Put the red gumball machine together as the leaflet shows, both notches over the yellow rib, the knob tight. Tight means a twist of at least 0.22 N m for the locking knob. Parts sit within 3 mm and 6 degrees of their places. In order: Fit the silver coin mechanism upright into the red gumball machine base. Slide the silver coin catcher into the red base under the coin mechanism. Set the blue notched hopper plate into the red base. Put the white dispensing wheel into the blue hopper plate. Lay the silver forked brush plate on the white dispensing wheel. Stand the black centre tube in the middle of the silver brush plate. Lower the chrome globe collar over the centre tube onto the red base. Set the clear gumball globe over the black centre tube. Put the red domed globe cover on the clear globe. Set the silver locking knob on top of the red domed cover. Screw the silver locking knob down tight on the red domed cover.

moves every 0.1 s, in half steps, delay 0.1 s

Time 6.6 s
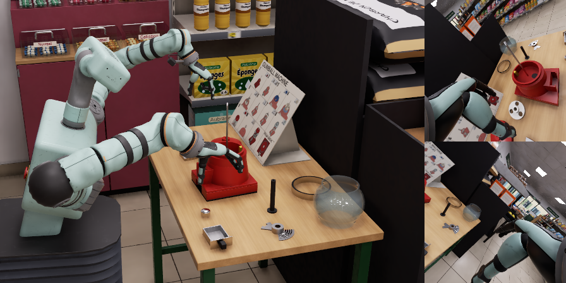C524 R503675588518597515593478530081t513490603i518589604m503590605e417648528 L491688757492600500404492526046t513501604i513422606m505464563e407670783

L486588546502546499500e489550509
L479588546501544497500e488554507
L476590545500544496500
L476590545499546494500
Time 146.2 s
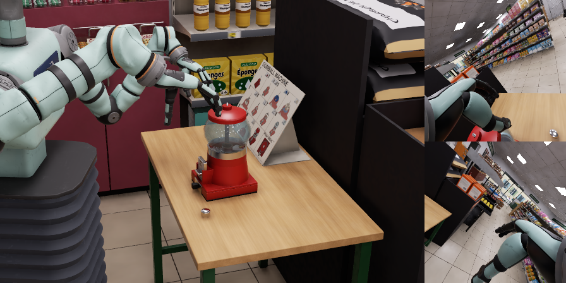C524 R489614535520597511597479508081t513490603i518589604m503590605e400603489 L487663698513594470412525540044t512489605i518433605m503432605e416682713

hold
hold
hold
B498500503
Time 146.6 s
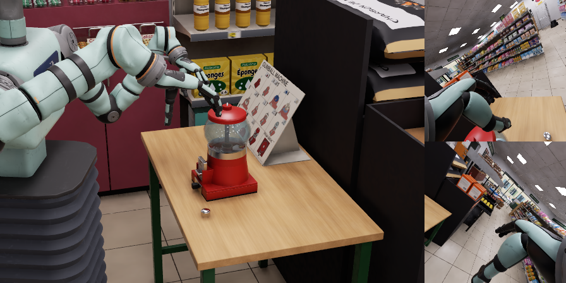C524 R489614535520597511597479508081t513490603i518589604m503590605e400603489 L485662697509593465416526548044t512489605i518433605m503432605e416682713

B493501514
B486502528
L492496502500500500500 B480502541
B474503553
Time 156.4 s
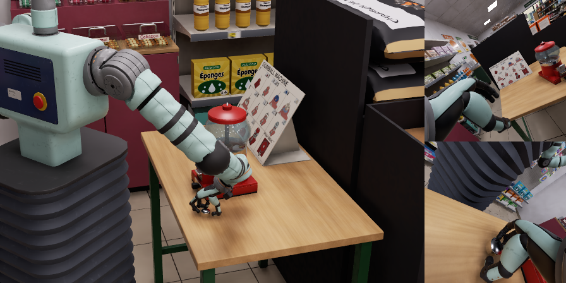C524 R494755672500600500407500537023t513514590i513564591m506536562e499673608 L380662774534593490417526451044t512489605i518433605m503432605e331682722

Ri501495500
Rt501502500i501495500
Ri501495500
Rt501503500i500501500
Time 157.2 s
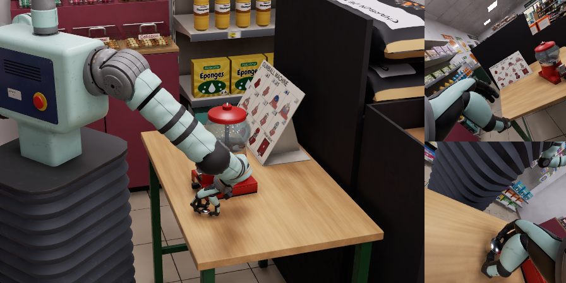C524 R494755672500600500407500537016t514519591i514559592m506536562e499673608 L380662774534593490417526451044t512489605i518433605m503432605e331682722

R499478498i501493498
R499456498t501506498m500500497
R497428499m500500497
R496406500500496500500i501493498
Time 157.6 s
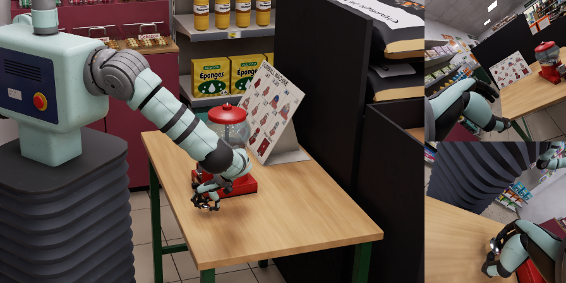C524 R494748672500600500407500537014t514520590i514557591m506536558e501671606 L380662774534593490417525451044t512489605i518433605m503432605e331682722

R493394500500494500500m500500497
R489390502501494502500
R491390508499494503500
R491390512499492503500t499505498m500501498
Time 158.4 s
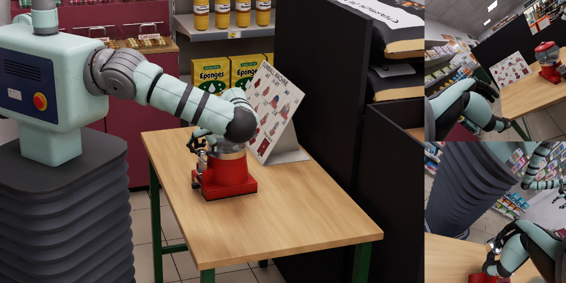C524 R492702679500600501404499528014t514521590i514557592m506537553e515648602 L380662774534593490417526451044t512489605i518433605m503432605e331682722

R526418566499494503500
R532428574500494500500
R538436580
R541440583499496498500
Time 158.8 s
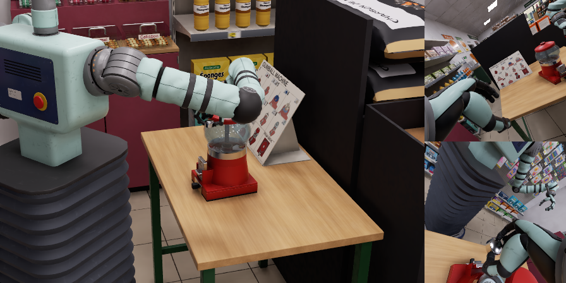C524 R498686694499600500403499524014t514521590i514557592m506537553e519641617 L380662774534593490417525451044t512489605i518433605m503432605e331682722

R542444584501496497500
R541450583501496497500
R538460577501496497500
R534474566
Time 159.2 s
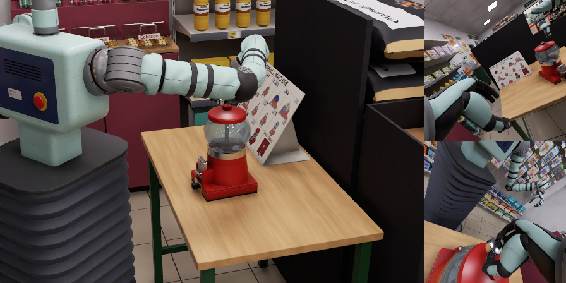C524 R508675713499600499402499520014t514521590i514557592m506537553e517634638 L380662774534593490417525451044t512489605i518433605m503432605e331682722

R520500540501498497500
R508520514
R503518501
hold
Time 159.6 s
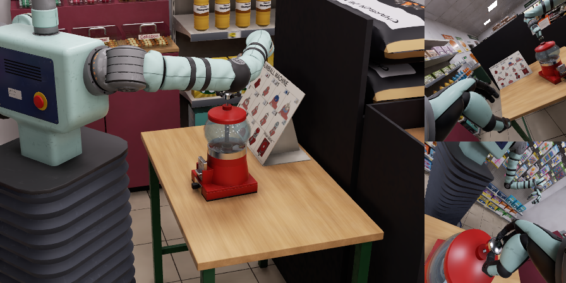C524 R512676720500600499402500519014t514521590i514557592m506537553e513632650 L380663774534593490417525451044t512489605i518433605m503432605e331682722

R498498497502500499500
hold
R499498498
R499502498501498497500
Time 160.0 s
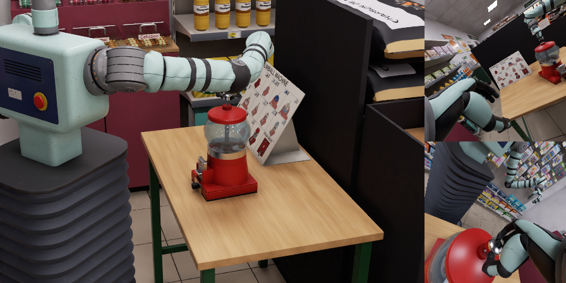C524 R512676720500600500402500519014t514521590i514557592m506537553e513633650 L380662774534593490417526451044t512489605i518433605m503432605e330682722

R497506499502498496500
R496508498
R498508497502500499500
R499508498
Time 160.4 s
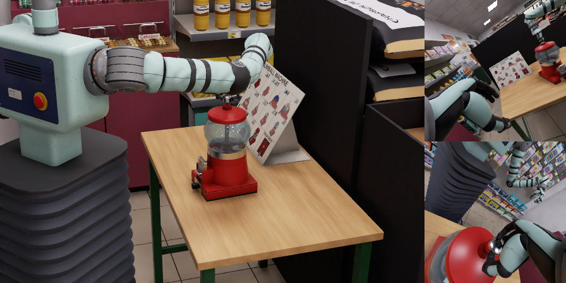C524 R511678721502600501402502518014t514521590i514557592m506537553e513634650 L380662774534593490417526451044t512489605i518433605m503432605e331682722

R499508498
R499506498
R499502498
hold
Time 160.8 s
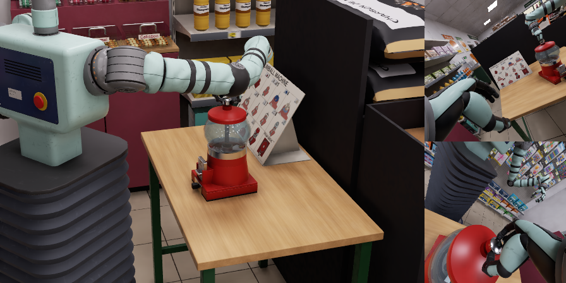C524 R512680721502600501402502518014t514521590i514557592m506537553e512635650 L380662774534593490417526451044t512489605i518433605m503432605e331682722

hold
R498498497496506486500
R498498497493516476500
R500498496492548484500
R500498496497580495500
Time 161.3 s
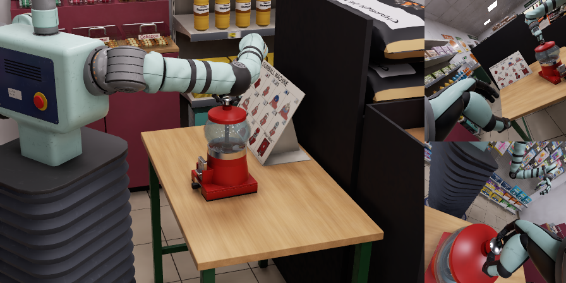C524 R512680721512599497405513528014t513520591i514557591m506537553e513634649 L380662774534593490417526451044t512489605i518433605m503432605e331682722

R501498494502594499500t502505498
R502498496502598499500
R501498497500598500500
R500498496501600502500
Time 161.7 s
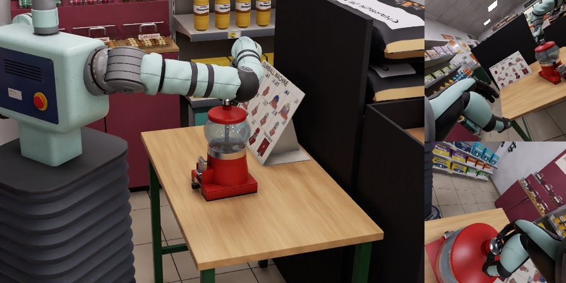C524 R512680720508599488446515583014t514520591i514557591m506537553e518634636 L380662774534593490417526451044t512489605i518433605m503432605e330682722

R500498496503600501500
R500498496502598499500
R498498497500598500500
R498498497500598500500
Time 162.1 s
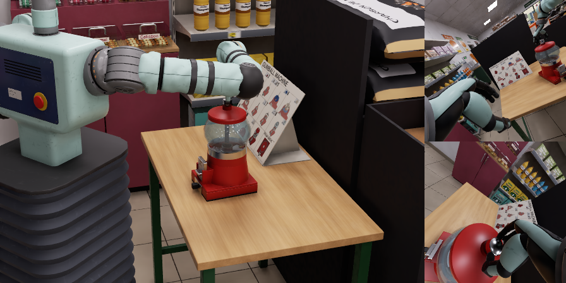C524 R512680720498599486517514598014t514520591i514557591m506537553e520629630 L380662774534593490417526451044t512489605i518433605m503432605e331682722

R498498497502600499500
R498498497502600499500
R498498497500598500500
R496498498497598499500
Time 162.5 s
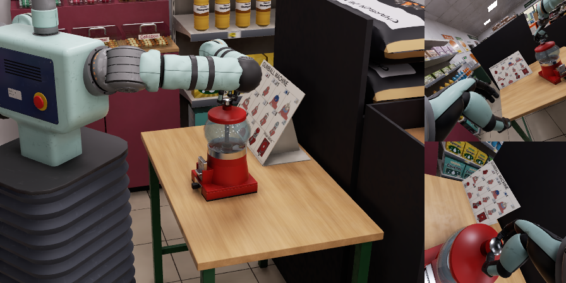C524 R512680719489599493579514560014t514520591i514557591m506537553e519627635 L380662774534593490417526451044t512489605i518433605m503432605e331682722

R497498499497600499500
R497498499499592498500
R499496498499558498500
hold
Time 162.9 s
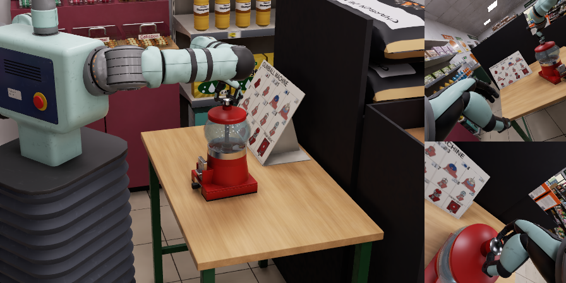C524 R511680720486599501599514497014t514520591i514557591m506537553e516623648 L380662774534593490417526451044t512489605i518433605m503432605e331682722

hold
hold
R499494498500496500500t501503499i501497499
R500490500500484500500t499500500i500499500
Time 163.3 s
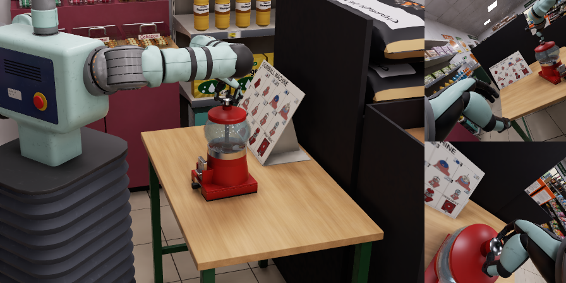C524 R511680720487599501599514493014t514520591i514557591m506537553e515622650 L380662774534593490417526451044t512489605i518433605m503432605e331682722

R500492500498450501500t500499500i500501500
R499494498498414501500t500498500i500501500
R501496497500400500500t500497500i500501499
R501496497502396499500t499497500i500502499
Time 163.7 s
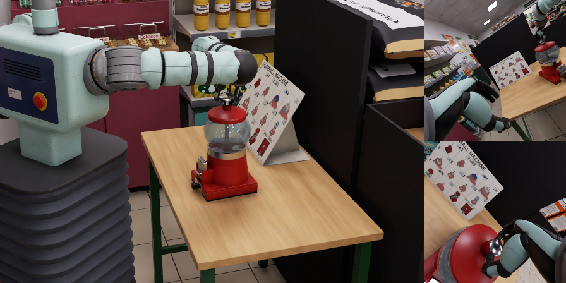C524 R511679720487599494591514538017t514519591i514559592m506537553e517625643 L380663774534593490417526451044t512489605i518433605m503432605e331682722

R499498498501394502500t499497499i499503499
R499498498501394502500
R499498498501396502500m500500502
R500498500501396502500m500500505
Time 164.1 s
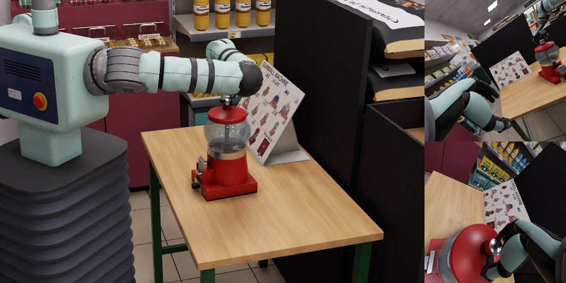C524 R511679720496599486536514592022t513515590i514562591m506537553e520628632 L380662774534593490417526451044t512489605i518433605m503432605e331682722

R500498500501396502500t501501500m500499506
R499498498501396502500m499499506
R499496498500396500500
R499496498500394500500m500500503
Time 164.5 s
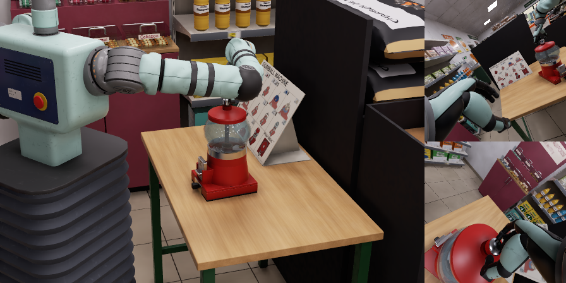C524 R512679720506599487460514591021t514516590i514562591m505536560e520631632 L380662774534593490417526451044t512489605i518433605m503432605e331682722

R497496499500396500500
R497498499500396500500
R497498499500394500500
R496498498499394498500
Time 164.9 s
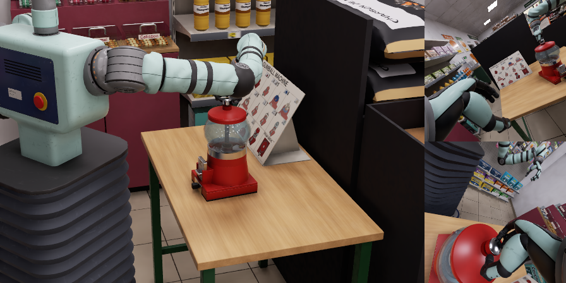C524 R512679720512599494411514544021t514516590i514562591m506536562e516634644 L380662774534593490417525451044t512489605i518433605m503432605e331682722

R496496498498396497500
R498496497498396497500
R500496496498394497500
R500496496498402497500
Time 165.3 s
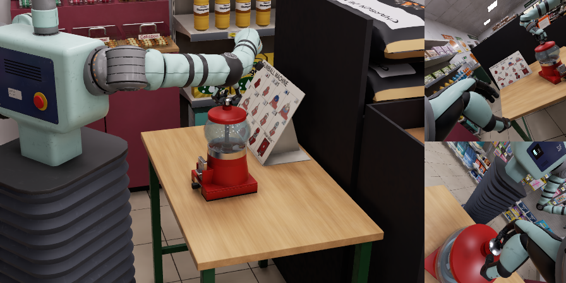C524 R512679720512599507410514458021t514516590i514562591m506536562e508631659 L380662774534593490417525451044t512489605i518433605m503432605e331682722

R501496497498440497500
R501496497499478498500
hold
R500498496
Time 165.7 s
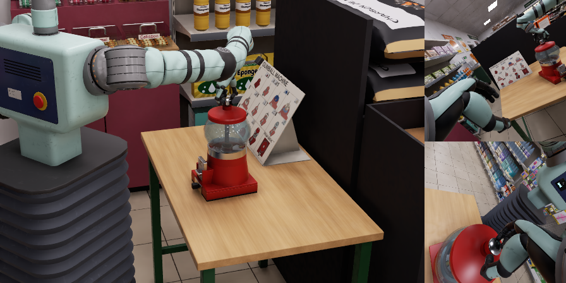C524 R511679721509599510432514428021t514516590i514562591m506536562e504630665 L380663774534593490417526451044t512489605i518433605m503432605e330682722

R500498496499502498500t500503500i500498500
R501502497499506498500t500505500i500496500
R499504498502510499500
R498502497502512499500i500496500
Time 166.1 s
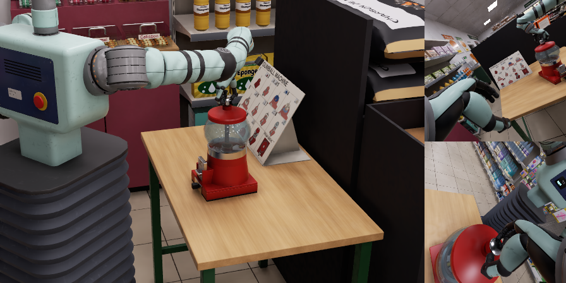C524 R512680721510599510430514430016t514519590i514560591m506536562e504630665 L380662774534593490417526451044t512489605i518433605m503432605e331682722

R500498496500518500500t500501499
R501498497500550500500t501509497i502491497m500500499
R501498497500584500500t502517493i503485492m500500497
R502498496500600500500t502517493i503484491
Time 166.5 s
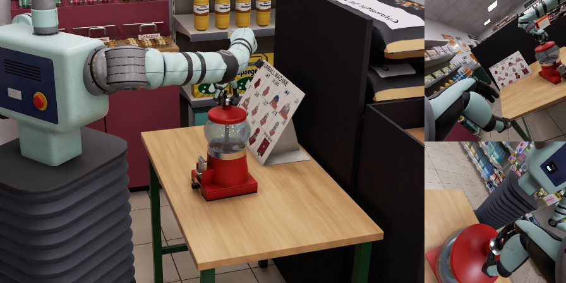C524 R511680721513599506413514453014t514520590i515558591m506536561e506631663 L380663774535593490417526451044t512489605i518433605m503432605e331682722

R502498496502604499500i503483492m500500497
R502498496502604499500t502515495i503484493m500500497
R501498494503604501500t501514495i502485494
R501498494503604501500t501513495i501486494m500500497
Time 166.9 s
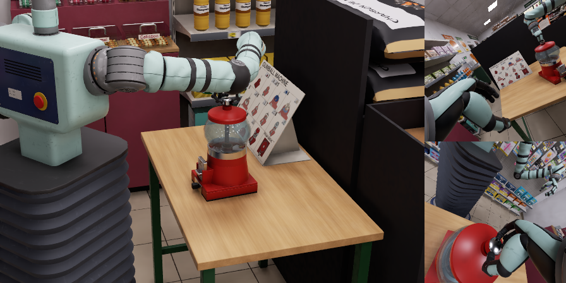C524 R512680721514599495405515528014t514521590i515558591m506536557e513634650 L380662774534593490417526451044t512489605i518433605m503432605e330682722

R501498494503604501500t501512496i502487495
R500498496502604499500t501511496i502488495m500500498
R500500496500604500500t501510496i502489495m500500498
R500500496501604502500t501509497m500501498
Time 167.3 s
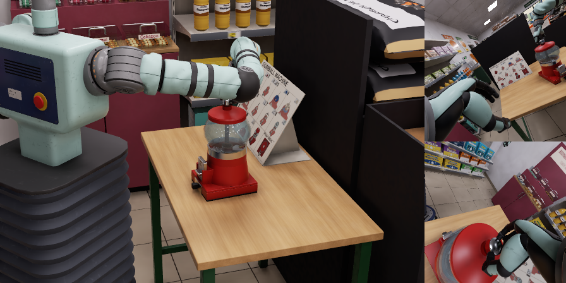C524 R512680720508599487453515587014t514521590i514558592m506536555e518633635 L380662774534593490417526451044t512489605i518433605m503432605e331682722

R500498496503604501500t501508497i502490496
R498498497502604499500m500501499
R498498497500604500500i501491496
R498498497500604500500
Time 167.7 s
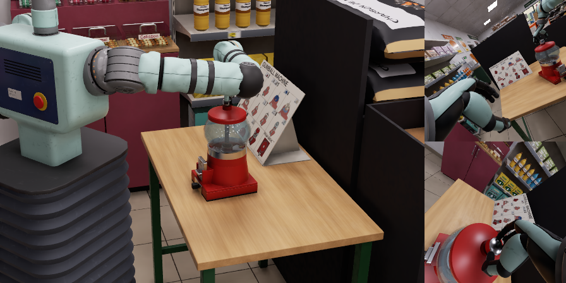C524 R512680720498599486519514597014t514521590i514558591m506537553e520629630 L380662774534593490417526451044t512489605i518433605m503432605e331682722

R498498497502604499500
R498498497502604499500
R496498498500604500500
R497498499500604500500
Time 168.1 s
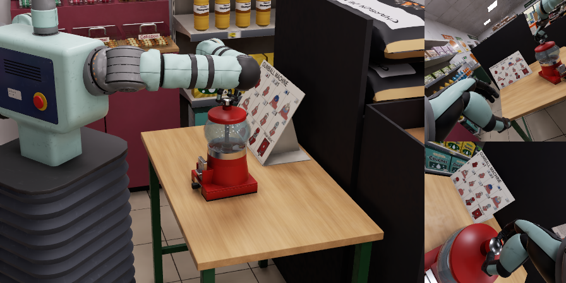C524 R511680719488599493582514555014t515521590i514558591m506538553e519626638 L380662774534593490417526451044t512489605i518433605m503432605e331682722

R497496499499596498500
R499496498499560498500
R500496500499520498500
hold
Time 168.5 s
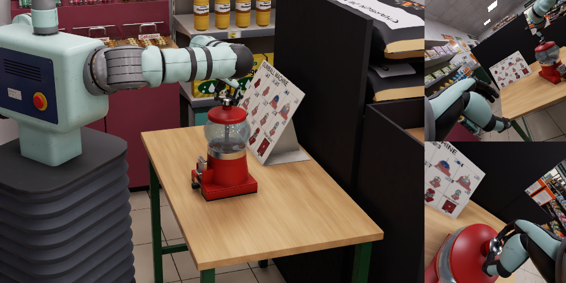C524 R511680720487599502599514493014t514521590i514558591m506538553e515622649 L380663774534593490417526451044t512489605i518433605m503432605e331682722

hold
R499494498500496500500t500504499i501495498
R499492498500484500500t500501500i500500501
R500492500500448500500t500499500i500501500
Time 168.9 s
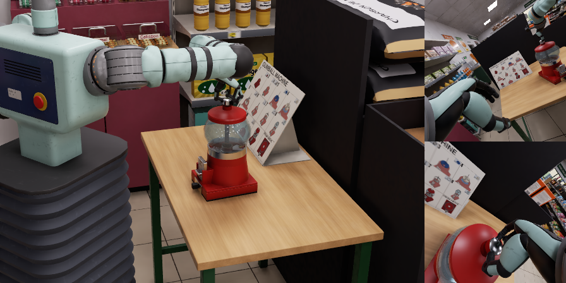C524 R511680720487599501599513496015t514521590i514558592m506538553e515622650 L380662774534593490417526451044t512489605i518433605m503432605e331682722

R502494499500414500500t500498500i500502500
R502496496500400500500t500497500i500502499
R500496496500396500500t499497499i499502499
R501498497500394500500t499497500
